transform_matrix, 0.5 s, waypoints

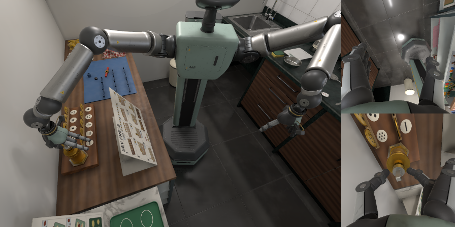R 540 -653 965, 0 1 -100, -10 99 1, 39, tips 0 -30 145, 23 101 131, 0 27 147, -23 101 131. L 435 372 1015, 0 0 -100, 0 -100 0, 126, tips 0 76 145, 23 -74 147, 0 -74 147, -23 -74 147. Base. Camera 890 -183 1706, -61 2 -79, -2 100 4
right matrix: -0.995 -0.103 -0.004 0.540 -0.103 0.995 0.009 -0.653 0.003 0.009 -1.000 0.965; gripper: 0.039; thumb: 0.000 -0.030 0.145; index: 0.023 0.101 0.131; middle: 0.000 0.027 0.147; ring: -0.023 0.101 0.131
left matrix: 1.000 0.000 -0.002 0.435 0.000 -1.000 0.000 0.372 -0.002 0.000 -1.000 1.015; gripper: 0.126; thumb: 0.000 0.076 0.145; index: 0.023 -0.074 0.147; middle: 0.000 -0.074 0.147; ring: -0.023 -0.074 0.147
base: 0.000 0.000 0.000

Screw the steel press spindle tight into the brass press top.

right matrix: -0.429 -0.903 -0.003 0.540 -0.903 0.429 0.008 -0.654 -0.006 0.006 -1.000 0.965; index: 0.023 0.103 0.128; ring: -0.023 0.103 0.128
left matrix: 1.000 0.000 -0.001 0.435 0.000 -1.000 0.001 0.372 -0.001 -0.001 -1.000 1.015
